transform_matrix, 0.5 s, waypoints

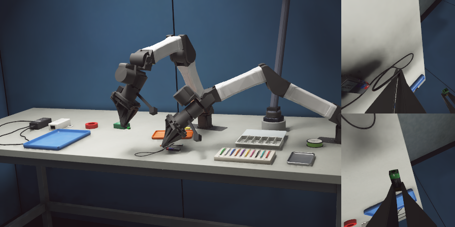R 520 -386 118, 26 -48 -84, 97 10 24, 11. L 457 -252 35, 48 -61 -63, 60 -29 74, 3. Camera 1815 688 527, -81 -54 -22, -54 84 -5
right matrix: 0.034 0.965 0.260 0.520 0.871 0.099 -0.482 -0.386 -0.491 0.242 -0.837 0.118; gripper: 0.011
left matrix: 0.637 0.603 0.480 0.457 0.735 -0.286 -0.615 -0.252 -0.233 0.745 -0.626 0.035; gripper: 0.003

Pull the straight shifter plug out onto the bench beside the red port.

right matrix: 0.033 0.965 0.260 0.520 0.871 0.099 -0.481 -0.386 -0.490 0.242 -0.838 0.117; gripper: 0.006
left matrix: 0.669 0.631 0.392 0.456 0.689 -0.331 -0.645 -0.256 -0.277 0.702 -0.656 0.013; gripper: 0.000
